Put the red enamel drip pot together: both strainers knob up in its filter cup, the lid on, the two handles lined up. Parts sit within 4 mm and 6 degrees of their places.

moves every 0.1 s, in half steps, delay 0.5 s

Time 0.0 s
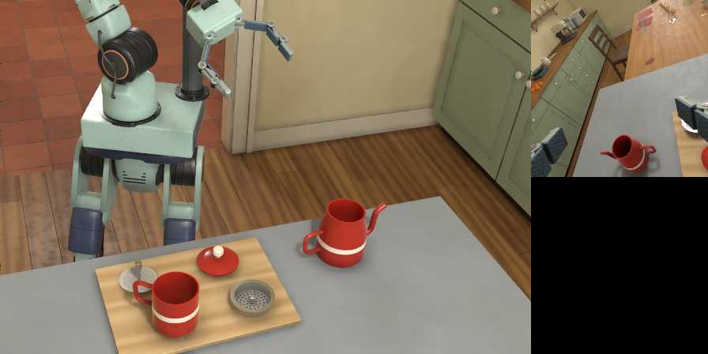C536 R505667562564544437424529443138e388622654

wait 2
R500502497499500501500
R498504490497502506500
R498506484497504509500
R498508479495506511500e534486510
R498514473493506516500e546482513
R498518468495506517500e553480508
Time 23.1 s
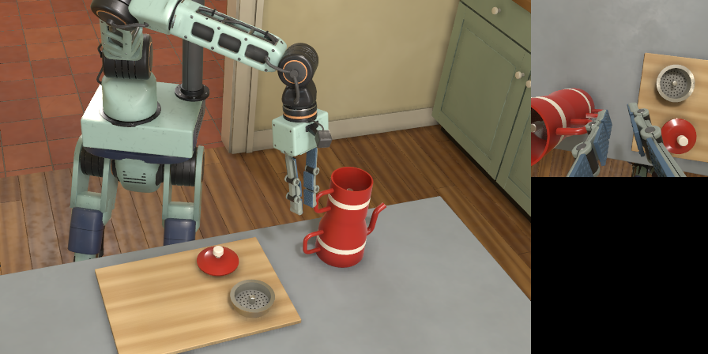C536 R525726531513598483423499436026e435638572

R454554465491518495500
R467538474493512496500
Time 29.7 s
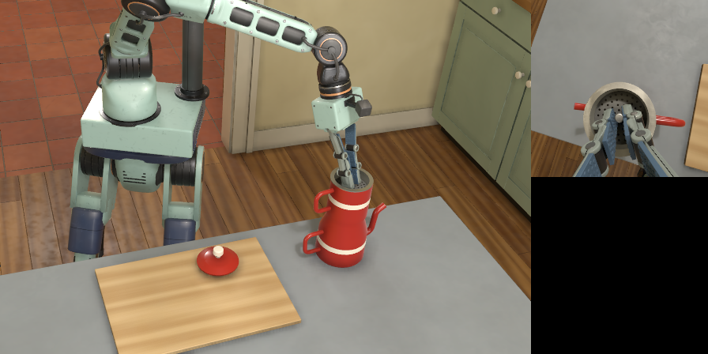C536 R555719555527594477435500424011e451635578

R500500500
R499480499
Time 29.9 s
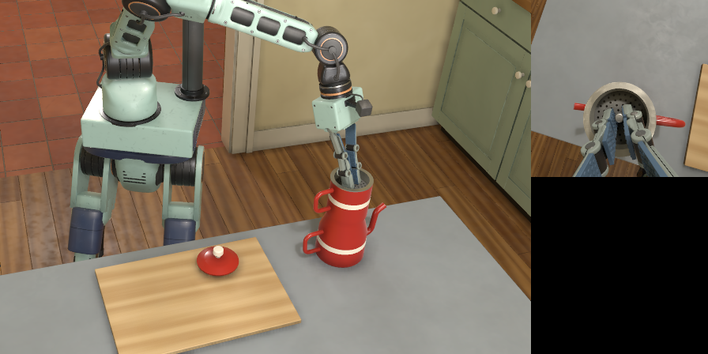C536 R555719555526594478435500424011e451635578

R494458497
R467452494
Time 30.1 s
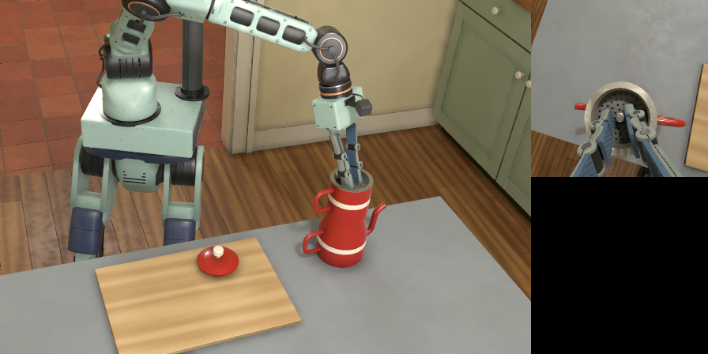C536 R556719556527594478435500424020e451635578

R436464486
R412486483
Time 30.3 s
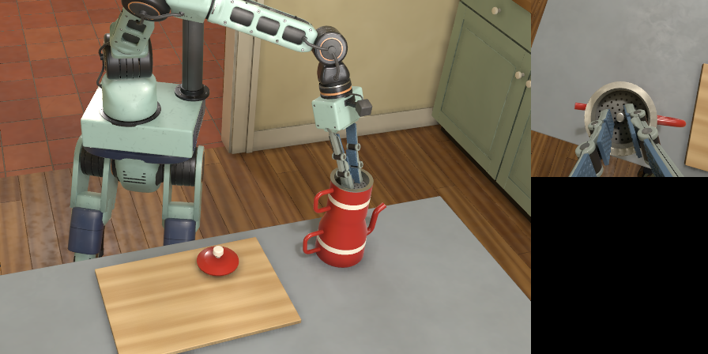C536 R556719556527594478435501424020e451635578

R402508482501502501523
R399528482501508501500
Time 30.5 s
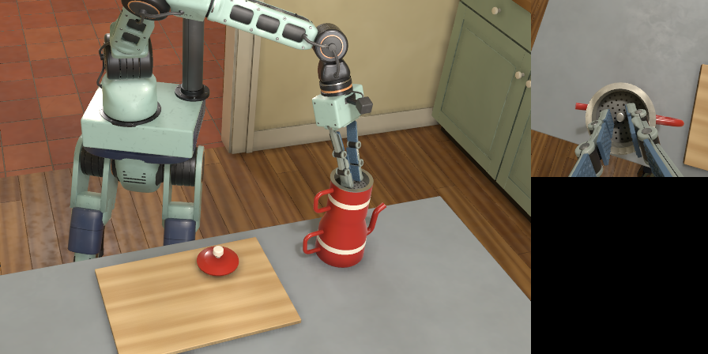C536 R554713555527594478435501424021e450634579

R403540483500514500500e434482523
R409550483500518500500e448486526
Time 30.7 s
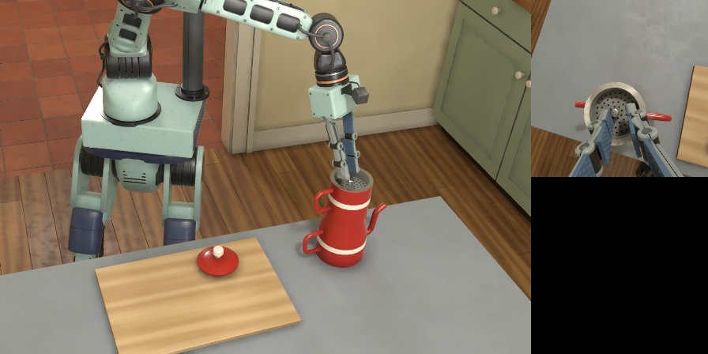C536 R546710554527594477435501424021e444631581

R416558484500520500500e465486528
R417564486500524503500e477486528
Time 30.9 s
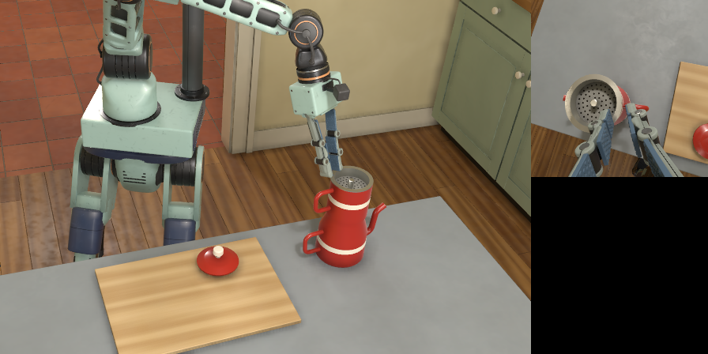C536 R538711552527594477434500425021e434627583

R417566486499526501500
R417564486500524500500
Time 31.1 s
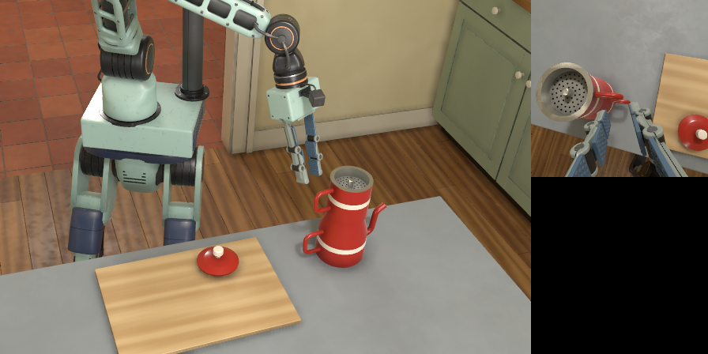C536 R525717550526593475429501429044e427625586

R417564486500524500500
R420562485499524501500
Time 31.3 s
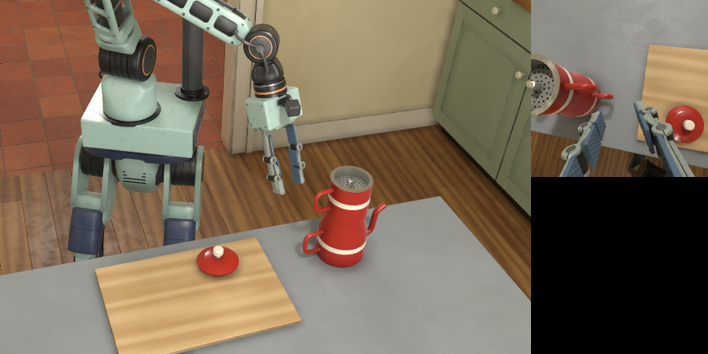C536 R518722548525593474426501433044e423624590

R429558488499522501500
R445544492499516501500
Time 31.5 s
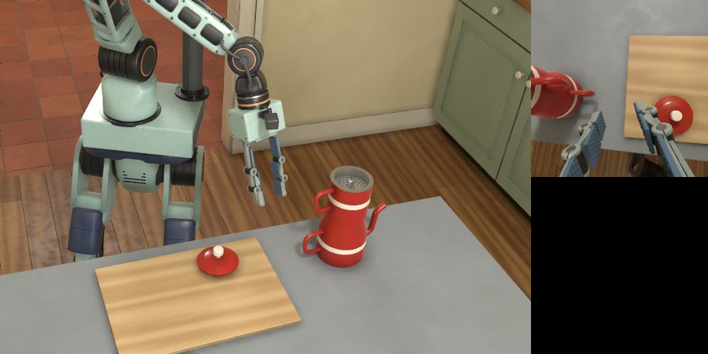C536 R509729547521593471419500441044e421622593

R462530494500512500500
R483514498
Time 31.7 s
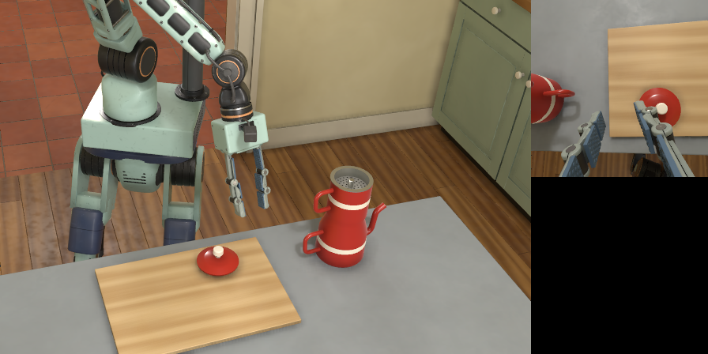C536 R500736545519593470414501448044e420621595

hold
R500500500
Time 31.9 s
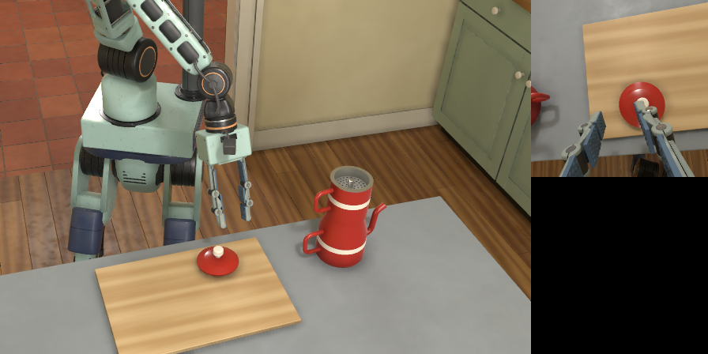C536 R491744544516593467410500457044e421620596

hold
R500502497
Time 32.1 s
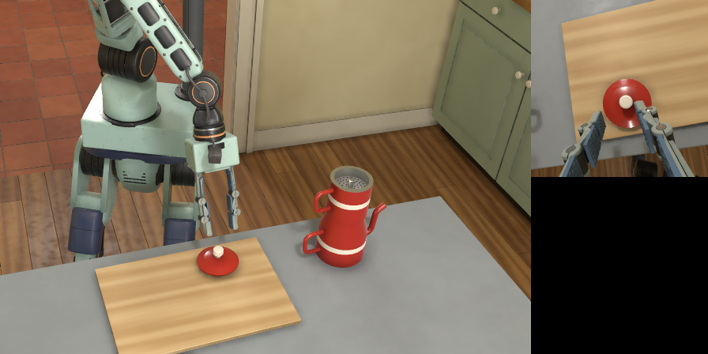C536 R488746543515593467409501459044e421620597

R504512487
R506524479
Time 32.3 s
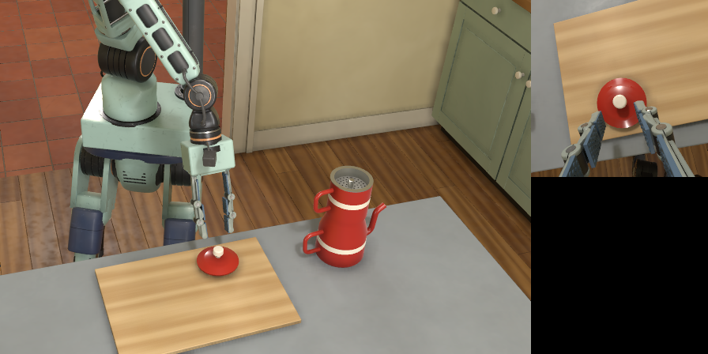C536 R487747543515593467408500460044e422620597

R508536477
R506540481
R504534487499500501500
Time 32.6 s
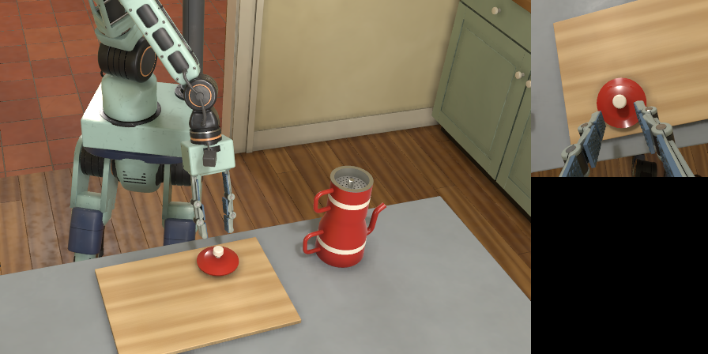C536 R487747543515593467408500460044e422620596

R503526494
R501514499
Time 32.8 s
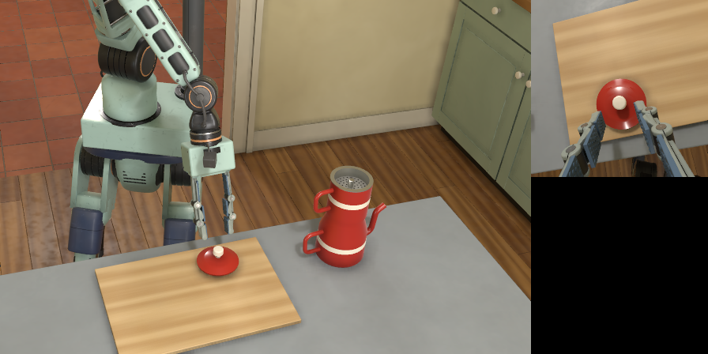C536 R488748541515593467408500460044e422622593

hold
hold
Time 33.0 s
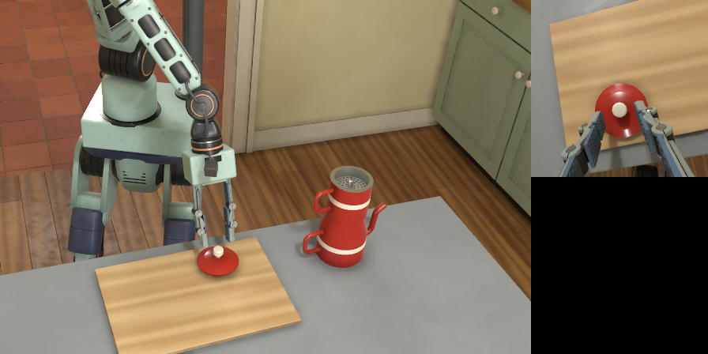C536 R489754538515593467408500460044e424624588

R500500500500500500460
R500500500500500500460
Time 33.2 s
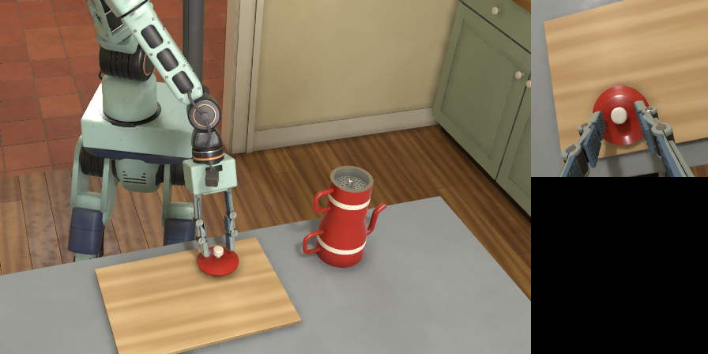C536 R489756538514593467408500460044e426626586

R500500500500500500460
R500500500500500500463
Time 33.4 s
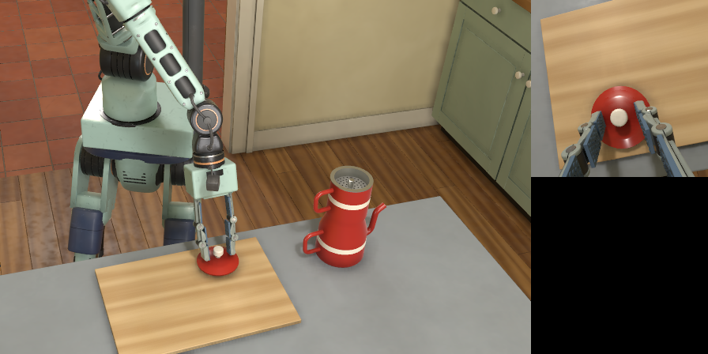C536 R489757537514593466408499460044e426626585

hold
hold
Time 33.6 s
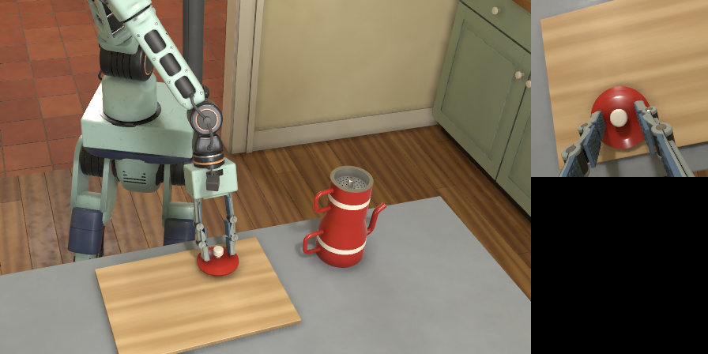C536 R489757537514593466408499460044e426626585

hold
hold
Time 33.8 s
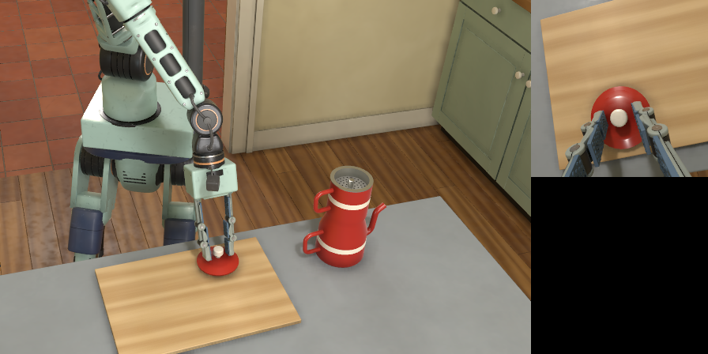C536 R489757537514593466408499460021e426626585

R500476500
R503452500
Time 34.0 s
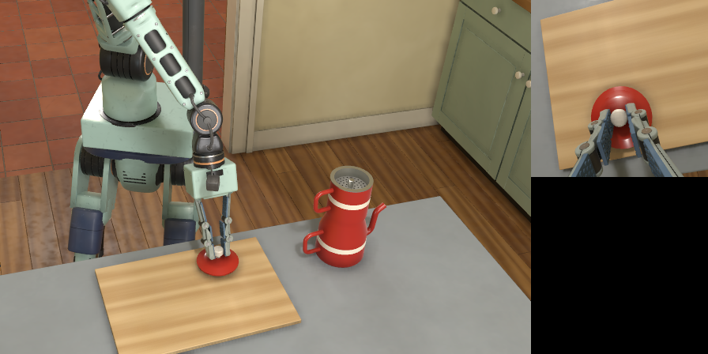C536 R489757537514593466408499460020e426626585

R517430505
R536420512
R552418518
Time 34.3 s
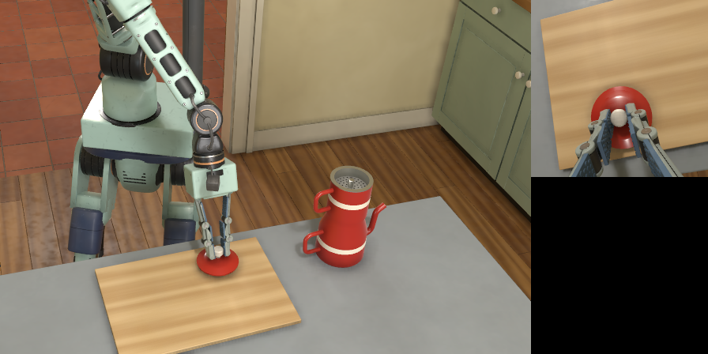C536 R489757538514593466408499460020e426626585

R562422522e505488521
R566424523
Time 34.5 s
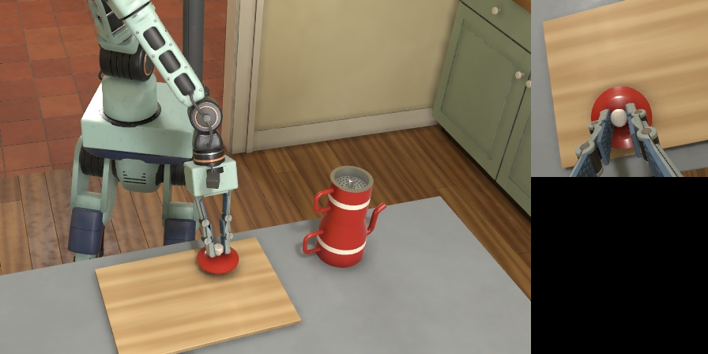C536 R489752537514593466408499460020e424624589

R564426522
R566424523
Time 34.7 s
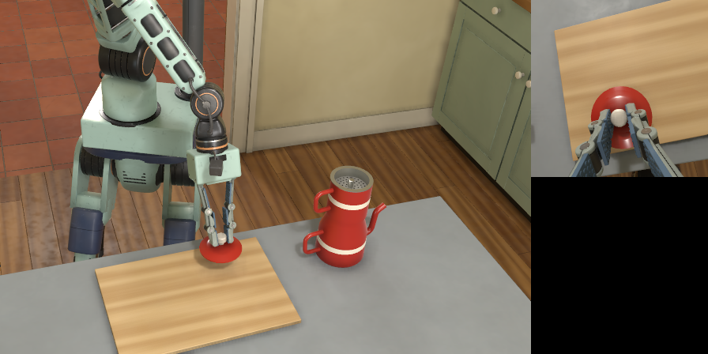C536 R492744539514593466408499460020e423621593

R566424523
R569428523500496500500
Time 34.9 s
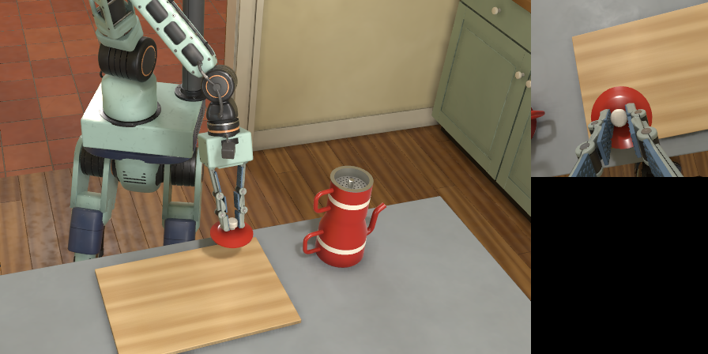C536 R501733542514593466408499460020e424620596

R573432525501490501500
R577444529503480503500
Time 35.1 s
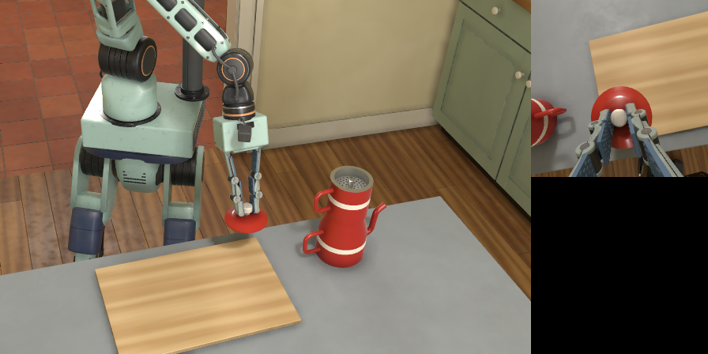C536 R506727544514593466408499460020e426619598

R580456529502472504500
R574472526502468504500
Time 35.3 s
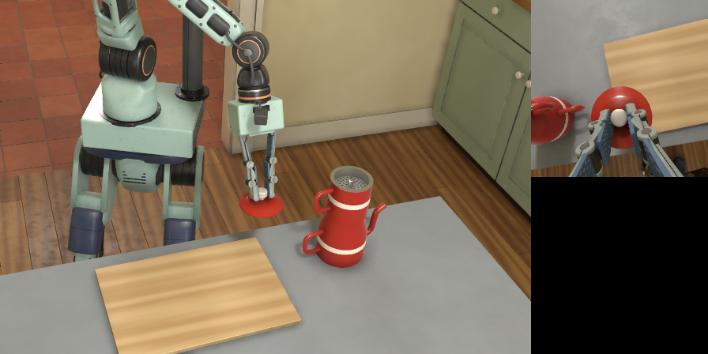C536 R515716547514593467408499460020e428618599

R566484523503466506500
R554496521503468506500
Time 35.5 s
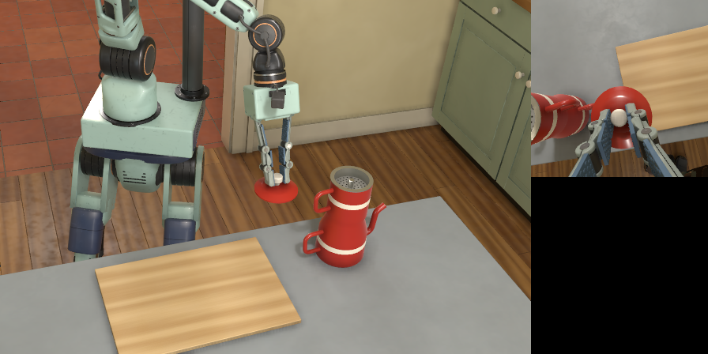C536 R523709550515594468410499456020e431619598

R547500517502470504500
R537500513501476501500
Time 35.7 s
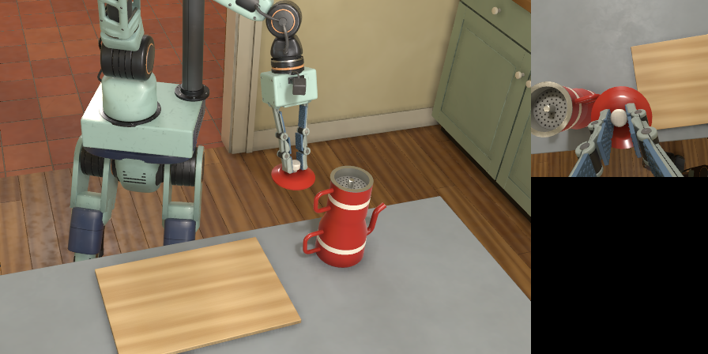C536 R531705553516594471416497446020e435621594

R524500509501484501500
R510498504501492501500
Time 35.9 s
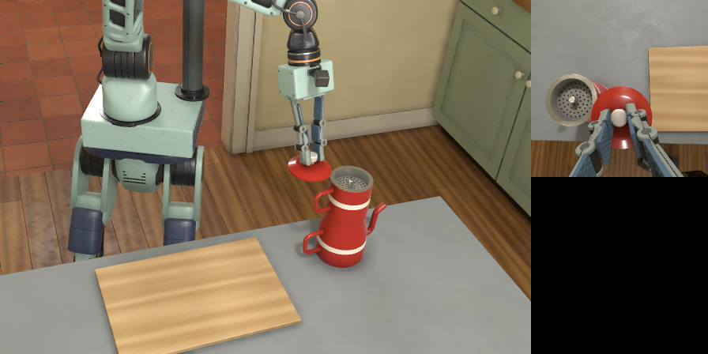C536 R537704555517595473422496438020e439624589

hold
R500500500
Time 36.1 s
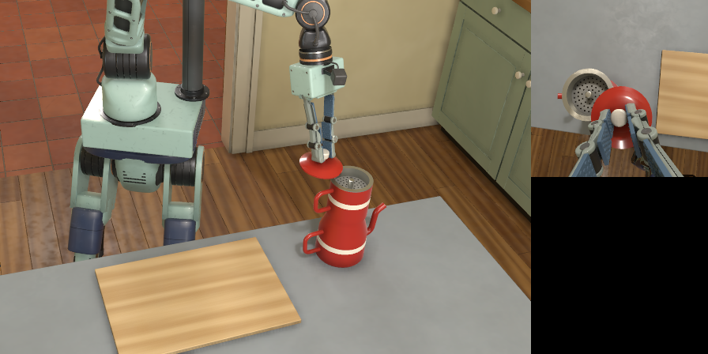C536 R542704557518595476429495429020e443627586

hold
R503500500
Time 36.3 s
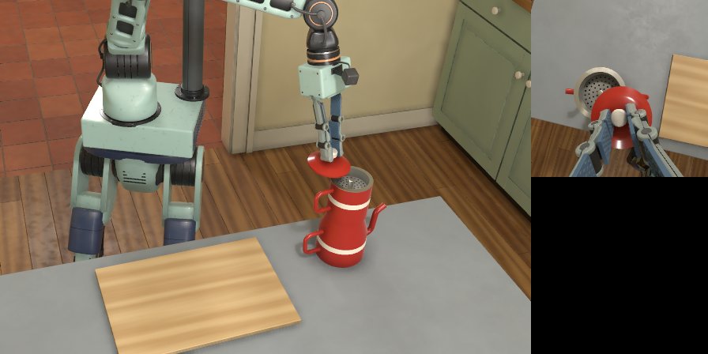C536 R545704558519596478434495425020e445628584

R517502497
R535504492
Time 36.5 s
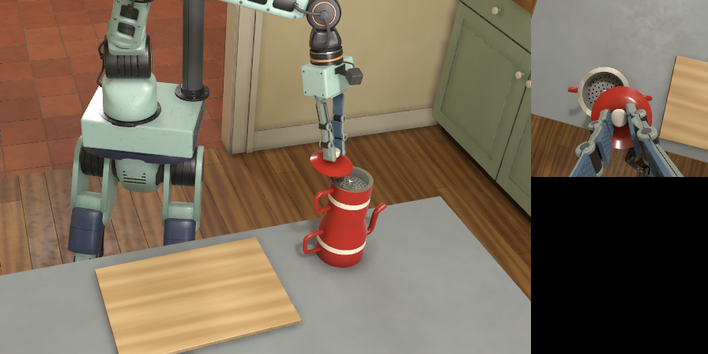C536 R545704558519596478435495424020e445629584

R548510487499500499500
R548516487
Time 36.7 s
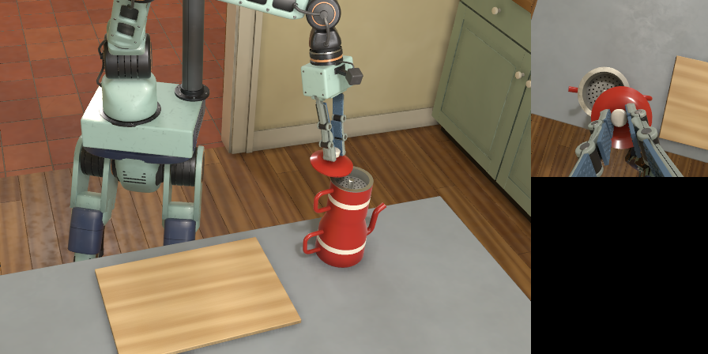C536 R545704558519596478435495424020e445629584

R535518492
R518520495497500497500
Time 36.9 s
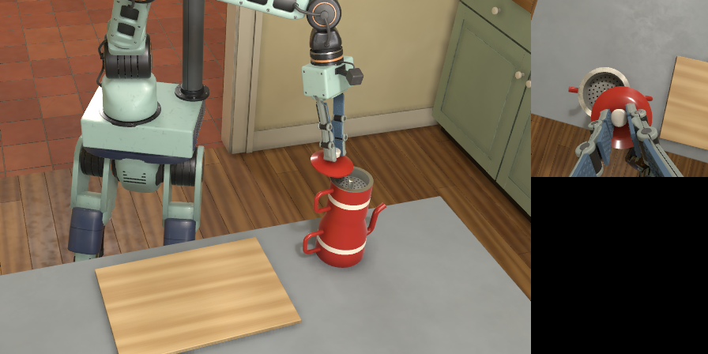C536 R546704558519596478435496424020e446629583

R504518498495500490500
R493514502495500485500
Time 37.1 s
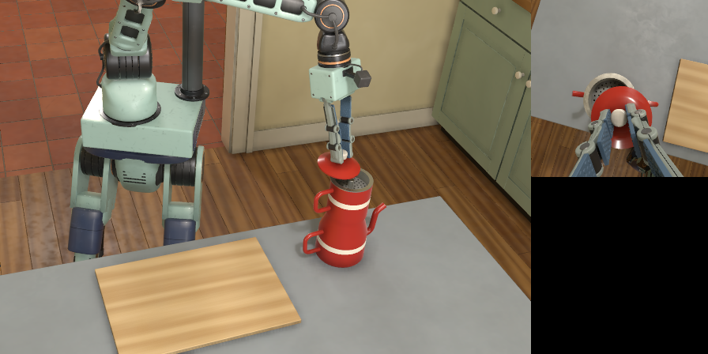C536 R553706556519596478435495424020e451632582

R492508503497500486500
hold
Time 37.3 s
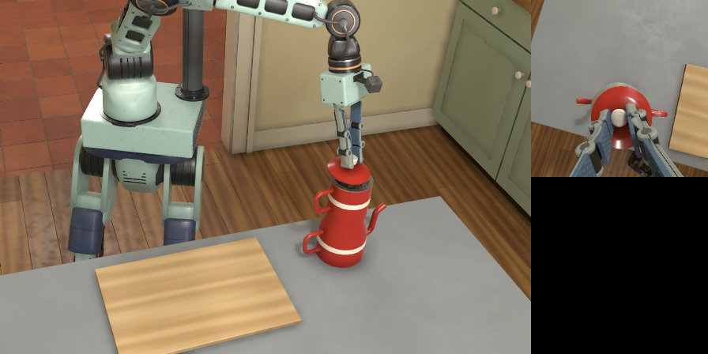C536 R556708555519596478435495424020e455635580

hold
hold
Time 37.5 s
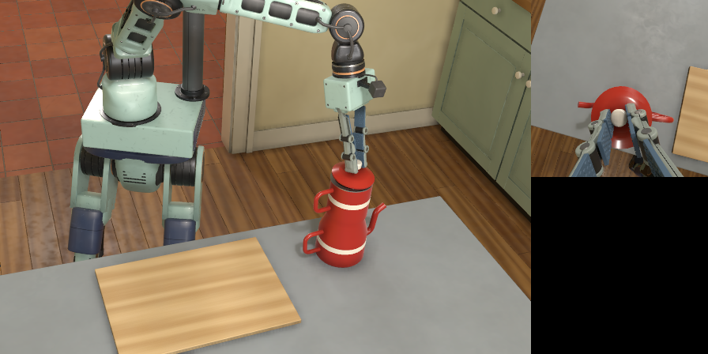C536 R557710555521595476435496424020e455634580

R500502500501500501520
hold
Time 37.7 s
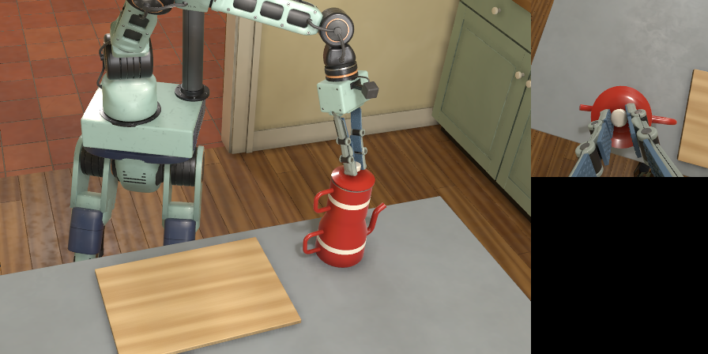C536 R555710556527593475435499424020e450632581

hold
hold
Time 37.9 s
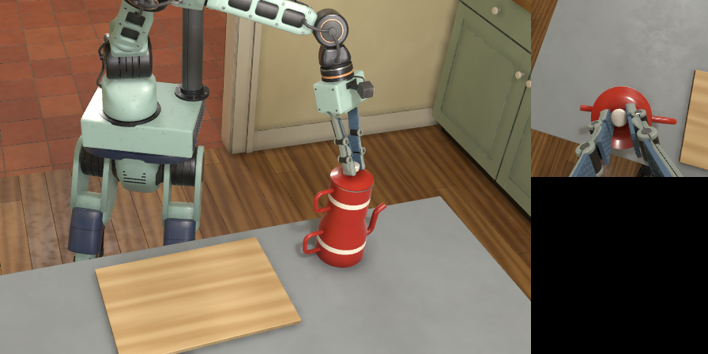C536 R556710556527593475435499424020e450632581

R500496500
R499480501e494498500
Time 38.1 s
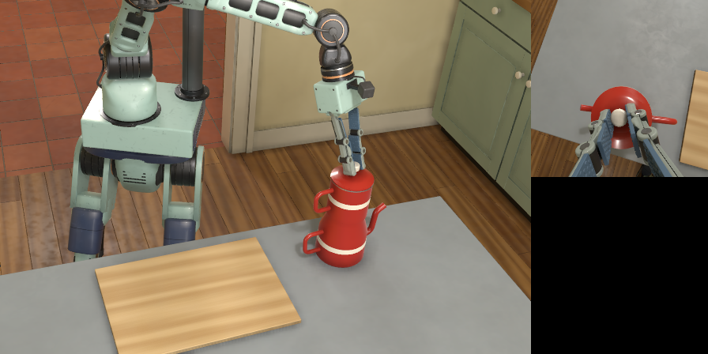C536 R556710556527593475435499424022e450632581

R493458504500500500530e489492506
R485438513e481480518
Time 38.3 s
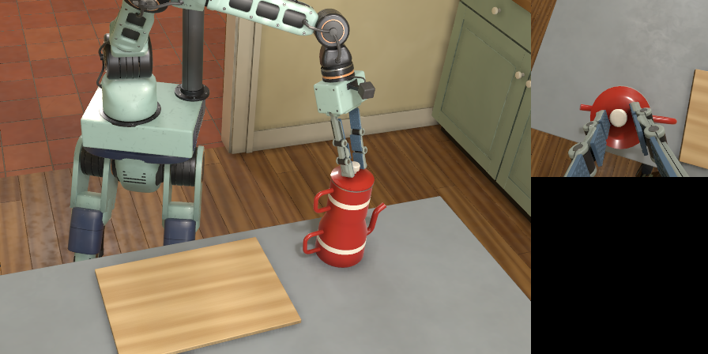C536 R556711556527593476435499424040e450632581

R475428521e473472529
R466428531e466468536
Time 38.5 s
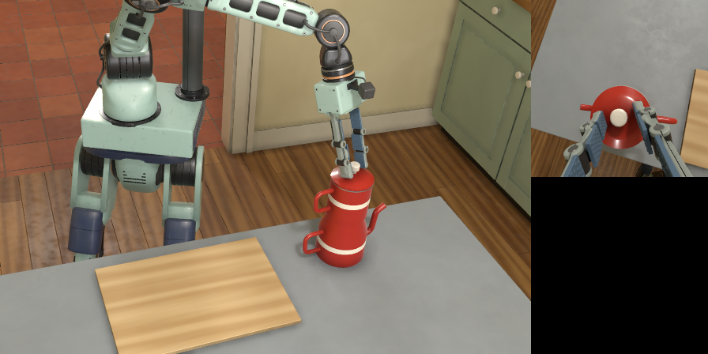C536 R556710556527593476435499424040e450632581

R461434532e462468538
R467450526e468474531
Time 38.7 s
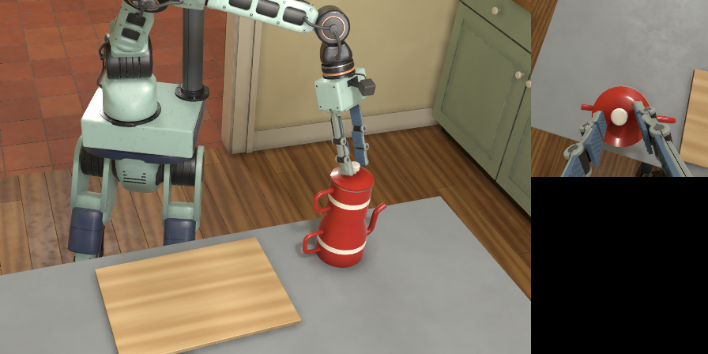C536 R554705556527593476435499424043e449631582

R478470518e481484520
R490486507e492494509
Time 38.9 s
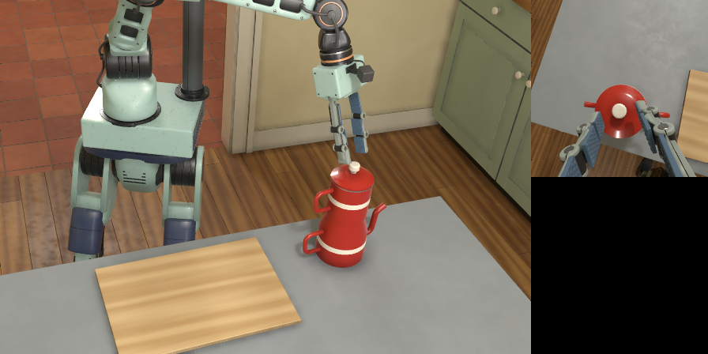C536 R552698558527593476435499424059e446628585

R497496503
hold
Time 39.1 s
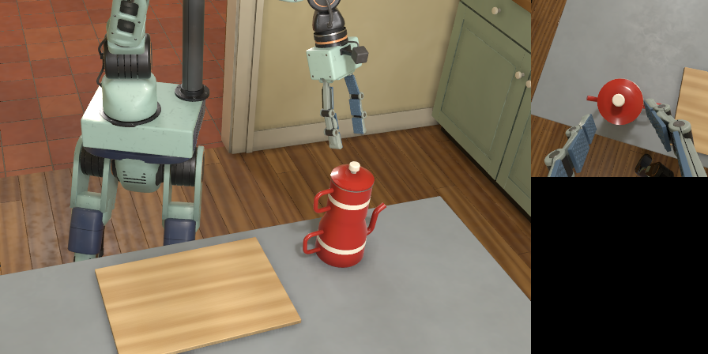C536 R547689563527593475435499424070e442625589

hold
hold
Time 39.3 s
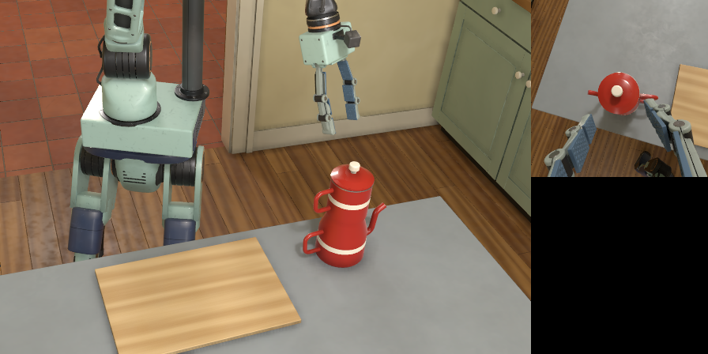C536 R545687564527593475435499424070e439623591

hold
hold
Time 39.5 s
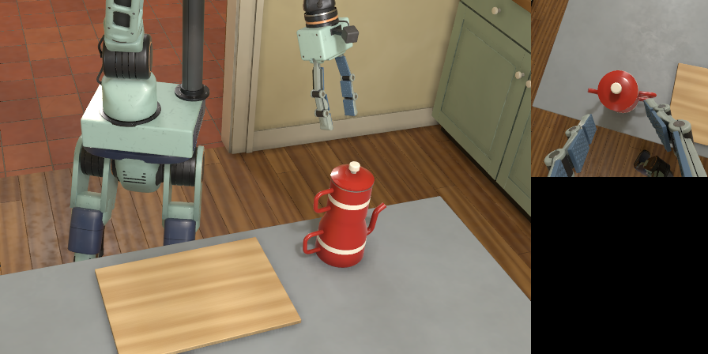C536 R545687564527593476435499424070e439623592

hold
hold
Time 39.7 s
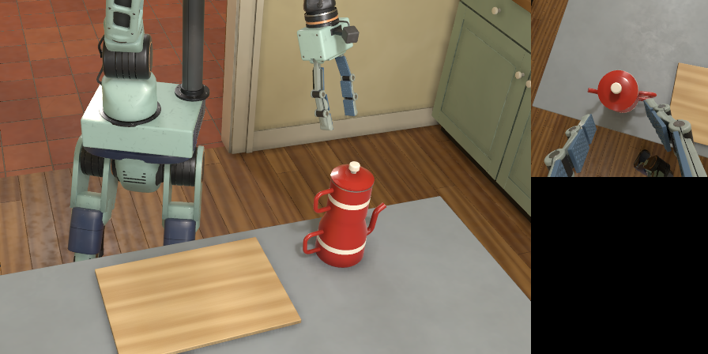C536 R545687564527593476435499424070e439623592

hold
hold
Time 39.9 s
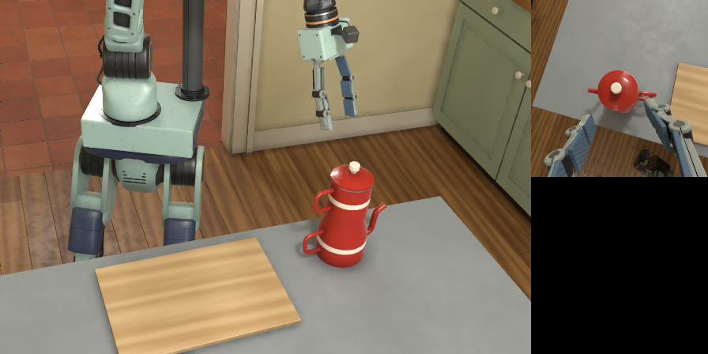C536 R545687564527593476435499424070e439623592

hold
hold
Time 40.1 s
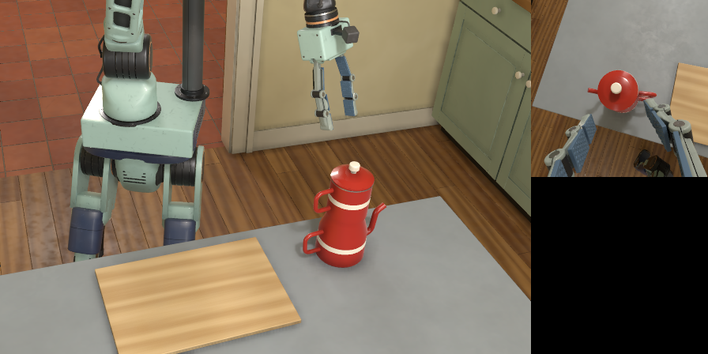C536 R545687564527593476435499424070e439623592

hold
hold
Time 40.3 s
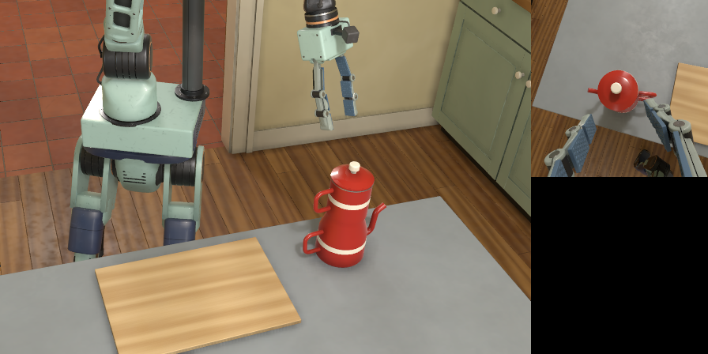C536 R545687564527593476435499424070e439623592

done
